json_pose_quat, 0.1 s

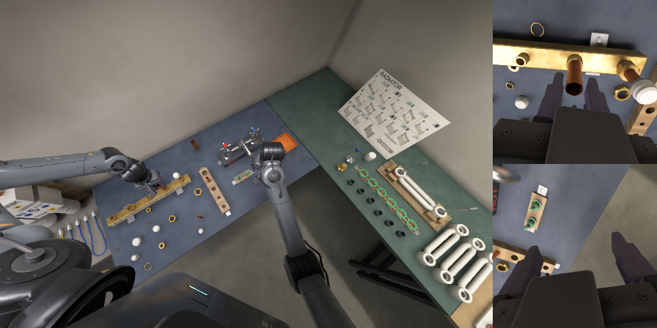R 462 33 231, 0 0 -100, 0 -100 0, 94. L 242 492 138, 0 0 -100, 75 -66 0, 31. Base. Head 22 69. Camera 212 21 944, 34 14 -93, 37 -93 0
{"right": {"position": [0.462, 0.033, 0.231], "rotation": [0.000, -1.000, 0.000, 0.000], "gripper": 0.094}, "left": {"position": [0.242, 0.492, 0.138], "rotation": [0.001, 0.911, 0.412, 0.000], "gripper": 0.031}, "base": [0.000, 0.000, 0.000], "head": [0.382, 1.199]}

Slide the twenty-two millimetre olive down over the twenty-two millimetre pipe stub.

{"right": {"position": [0.462, 0.033, 0.232]}, "left": {"position": [0.240, 0.498, 0.166], "rotation": [0.001, 0.948, 0.318, 0.000]}, "head": [0.384, 1.199]}
